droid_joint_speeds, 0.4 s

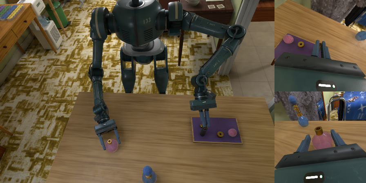R joints 27 13 -22 76 -138 20 -22, 677 -122 53, 89 42 -20, 42 -91 0, 69. L joints 88 64 -104 107 29 -53 -98, 590 342 123, 79 14 -59, 18 -98 1, 8. Torso joints 362. Base. Camera 1007 136 956, -59 -13 -80, -7 99 -11

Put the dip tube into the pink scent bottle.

[0.22, 0.17, -0.63, -0.02, 0.89, -0.10, -0.46, 0.69, 0.23, 0.06, 0.08, 0.09, 0.32, -0.14, -0.25, 1.00, 0.002, 0.000, 0.000, 0.000]
